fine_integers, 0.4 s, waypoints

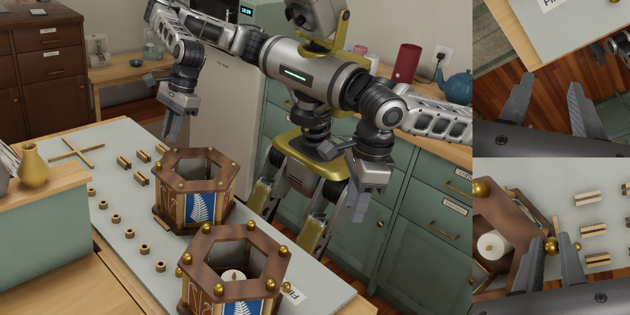R 448 -96 182, 26 0 -97, 0 -100 0, 17. L 366 396 231, 0 0 -100, -65 -76 0, 38. Base. Camera 1009 726 735, -60 -61 -52, -75 66 8
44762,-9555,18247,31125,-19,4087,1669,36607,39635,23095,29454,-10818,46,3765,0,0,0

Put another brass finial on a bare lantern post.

44589,-7340,17520,31148,-25,4079,764,36605,39620,23114,29453,-10820,53,3765,-10,0,-1
